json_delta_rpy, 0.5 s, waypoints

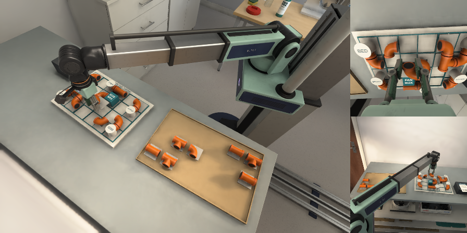R 750 473 92, 0 0 -100, 94 -34 0, 30. Base. Camera 361 837 711, 6 -56 -83, -96 -25 10

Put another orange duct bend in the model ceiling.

{"arm": {"position": {"x": -0.7, "y": -1.0, "z": -39.0}, "grip": 0.19}, "base": {"forward": -0.6, "left": 0.1, "turn_left": 0.0}}
